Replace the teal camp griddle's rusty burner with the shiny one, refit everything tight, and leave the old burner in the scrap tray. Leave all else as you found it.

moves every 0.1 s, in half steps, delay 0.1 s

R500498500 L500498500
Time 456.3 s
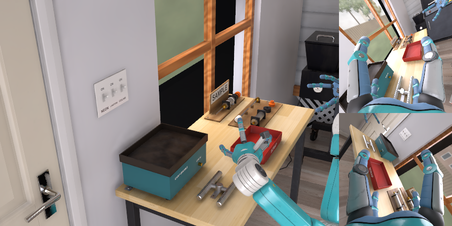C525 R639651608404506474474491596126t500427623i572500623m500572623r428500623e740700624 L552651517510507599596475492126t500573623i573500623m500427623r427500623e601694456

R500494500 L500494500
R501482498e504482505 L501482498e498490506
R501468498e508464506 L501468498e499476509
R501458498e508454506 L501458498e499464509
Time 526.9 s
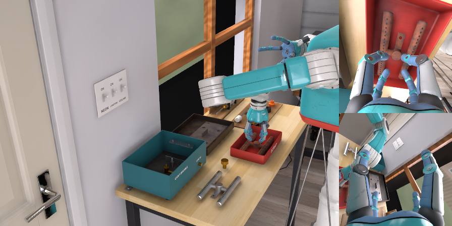C525 R595618630412506453453491588126t500427623i572500623m500572623r428500623e692664673 L576690595500600500583500556039t500525623i527500623m500473623r472500624e529620542

L453486427500418500500
L455494429500416500500
L457498433500416500500i499500500
L458498435500418500500e500484414
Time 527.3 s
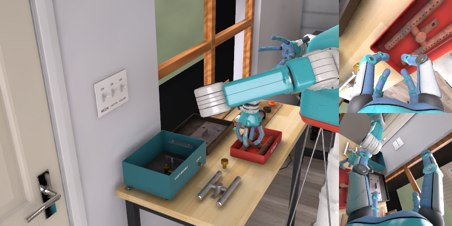C525 R595618630412506453453491588126t500427623i572500623m500572623r428500623e692664673 L566688580501600500534500594038t500525623i526500623m500474623r474500623e527619521

L458498435499418502500e503478416
L459498437500418503500e509480418
L459498437502418501500e515476417
L459498437500418500500
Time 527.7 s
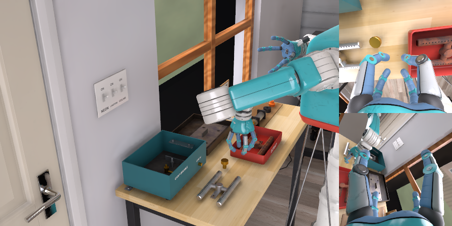C525 R595618630412506453453491588126t500427623i572500623m500572623r428500623e692664673 L557688566500600500473500596038t500525623i526500623m500474623r474500623e529614503

L458498438500416500500
L459498437500416500500
L458498435500418500500
L456498434500418503500
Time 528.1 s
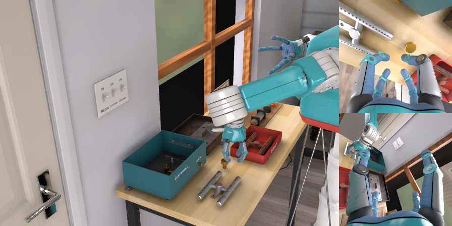C525 R595618630412506453453491588126t500427623i572500623m500572623r428500623e692664673 L548688553501600500421500562038t500525623i526500623m500474623r474500623e534606487

L456498431500418503500
L454500430500418500500
L452508426500420500500
L460518439502432501500
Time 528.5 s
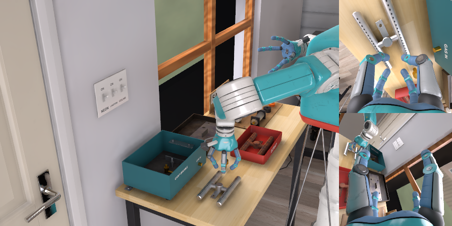C525 R595618630412506453453491588126t500427623i572500623m500572623r428500623e692664673 L537689538500600500400500504038t500525623i526500623m500474623r474500623e541596477

L475530460502448501500
L488528482500466500500e499510502
L496516495e494506508
Le497502505
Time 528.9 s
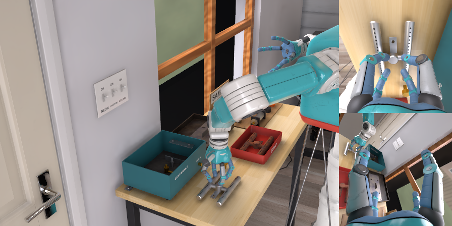C525 R595618630412506453453491588126t500427623i572500623m500572623r428500623e692664672 L534695532500600500403500477038t500525623i526500623m500474623r474500623e542596475

hold
hold
hold
hold
L508508496
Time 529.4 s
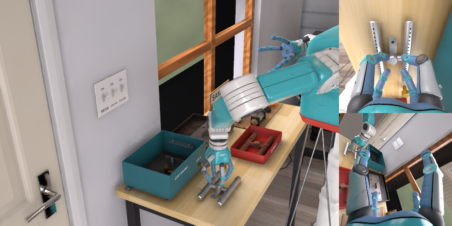C525 R595618630412506453453491588126t500427623i572500623m500572623r428500623e692664673 L534695532500600500403500477038t500525623i526500623m500474623r474500623e541596476

L515520493
L511524495500498500500
L503522500t500496500i496500500m500505500r504500500
L500518500t500495500i495500500m500506500
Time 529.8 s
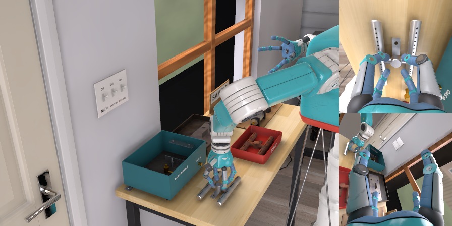C525 R595618630412506453453491588126t500427623i572500623m500572623r428500623e692664673 L536699531500600500403500477038t500525623i526500623m500474623r474500623e541600476

L501514498t500495500i495500500r504500500
L501506498t500495500i495500500m500506500r504500500
Lt500495500i495500500m500506500r504500500
Lt500495500i494500500m500501500r504500500
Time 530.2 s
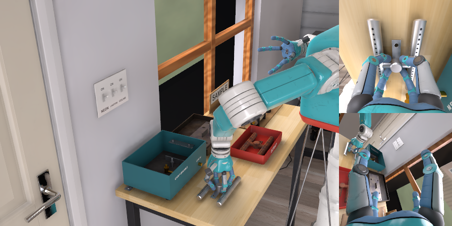C525 R595618630412506453453491588126t500427623i572500623m500572623r428500623e692664673 L536702531500600500403500477026t500519623i520500623m500480624r479500623e541601476

L500498500t500501500i494500500m500500499r505500500
Li496500500r499500500
Lt500484491i479500487m500525486r521500488
L500496500t500470480i462500468m500541469r538500470
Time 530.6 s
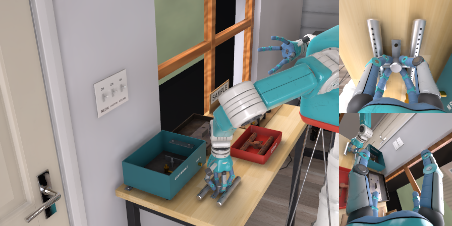C525 R595618630412506453453491588126t500427623i572500623m500572623r428500623e692664673 L536702531500600500403500477022t500518623i516500624m500482623r481500623e541601476

L500482500t500469477i460500462m500542464r541500465
L500464500t500471480i462500466m500539468r538500469
L500450500
L502440501500506500500t500474483i464500470m500538470r536500472
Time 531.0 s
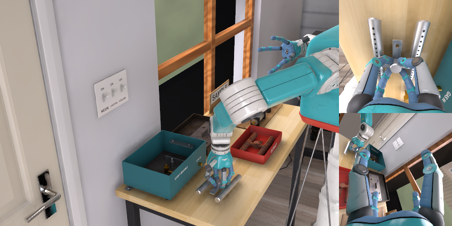C525 R595618630412506453453491588126t500427623i572500623m500572623r428500623e692664673 L536697532500600500403500477019t500515622i515500623m500483622r482500622e541599476

L499430502500530500500t500471479i461500464m500541464r540500466
L495422504500558500500t500469475i459500458m500543458r542500460
L495426504498574499500t500466471i457500451m500545451r544500454
L491432506498578499500i457500452m500545452
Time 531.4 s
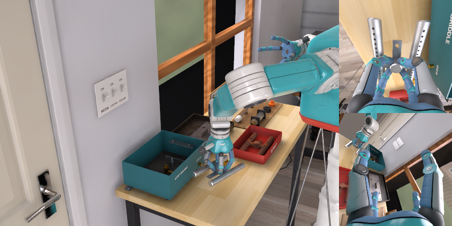C525 R595618630412506453453491588126t500427623i572500623m500572623r428500623e692664673 L534681532500600500401500513018t500515622i515500623m500483622r482500622e545586473

L483440510500580500500r544500455
L475450514501582498500t500467472
L466468517501580498500
L457482523500580500500
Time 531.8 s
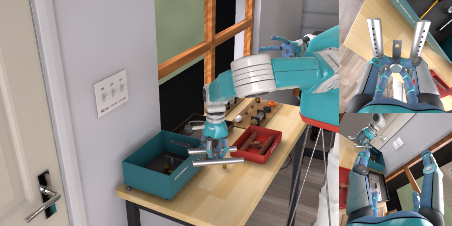C525 R595618630412506453453491588126t500427623i572500623m500572623r428500623e692664673 L529671535500600500426500567018t500515621i515500622m500483622r482500622e545582474

L453492525500580500500
L453494525500580500500
L455496525500580500500
L457496523500580500500e479522522
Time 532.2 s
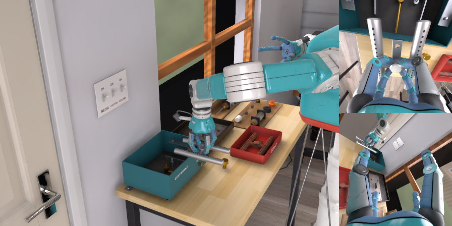C525 R595618630412506453453491588126t500427623i572500623m500572623r428500623e692664673 L518671541500600500477500597018t500515621i515500622m500483622r482500622e541588478

L454496524500580500500e479518527
L454496524500580500500
L454496526502580501500
L454496526502582501500m500545451
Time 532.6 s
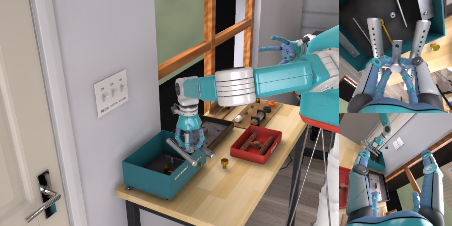C525 R595618630412506453453491588126t500427623i572500623m500572623r428500623e692664673 L508671546500600500536500593018t500515621i515500622m500483622r482500622e536593483

L453494525500582500500
L450496526500580500500
L446504528500580500500
L447512529502578501500
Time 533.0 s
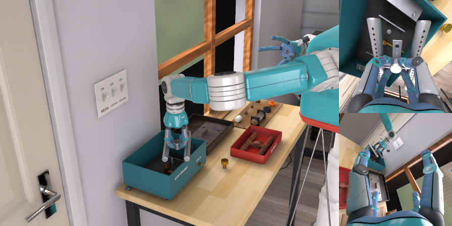C525 R595618630412506453453491588126t500427623i572500623m500572623r428500623e692664673 L496671552500600500583500556018t500515621i515500622m500483622r482500622e532599491

L459528523502562501500
L472542515500544500500
L485548507500524500500
L496546502
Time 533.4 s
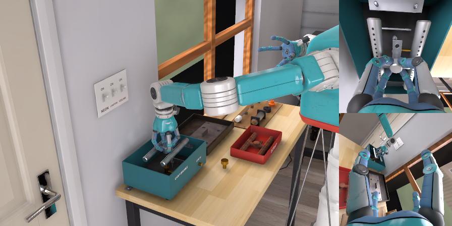C525 R595618630412506453453491588126t500427623i572500623m500572623r428500623e692664673 L489680556501600500597499524018t500515621i515500622m500483622r482500622e529606499

L500540500
L501530498
L501516498
L503504500
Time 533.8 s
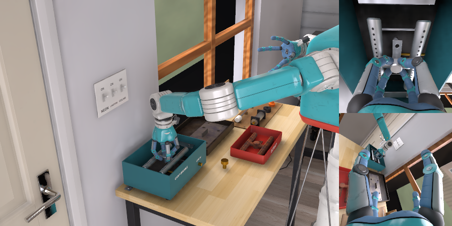C525 R595618630412506453453491588126t500427623i572500623m500572623r428500623e692664673 L489688556501600500597499524018t500515621i515500622m500483622r482500622e529610500

L501498498
Lt500467473i457499453m500545450r544499455
hold
hold
L503498500498498503500
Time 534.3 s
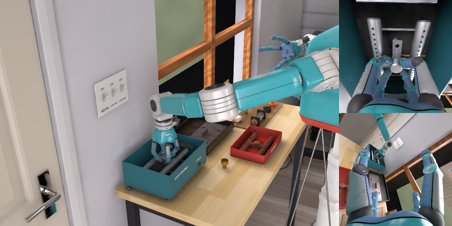C525 R595618630412506453453491588126t500427623i572500623m500572623r428500623e692664673 L489688556500600500597499524018t500515622i515500622m500483622r482500622e529610500

L503500502495496507500
L503500502497496508500
L502500501497496508500
L501502498497496505500
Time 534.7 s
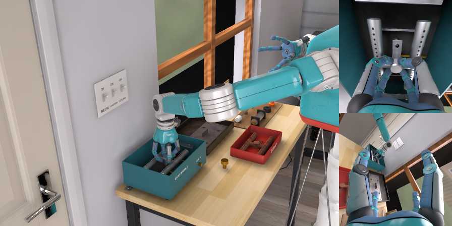C525 R595618630412506453453491588126t500427623i572500623m500572623r428500623e692664673 L489689556495600498596505527018t500515622i515500622m500483622r482500622e529610500

L502504501
L502504501
L503506500
L501508498
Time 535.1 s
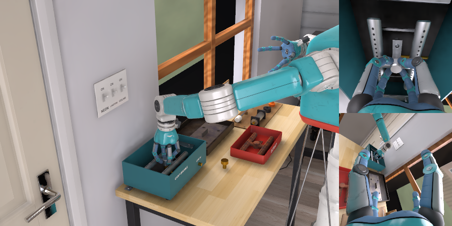C525 R595618630412506453453491588126t500427623i572500623m500572623r428500623e692664673 L489691556495600497596506528018t500515622i515500622m500483622r482500622e529611501

L501510498
L501510498
L501508498i457499453m500545449r544499455
L501504498
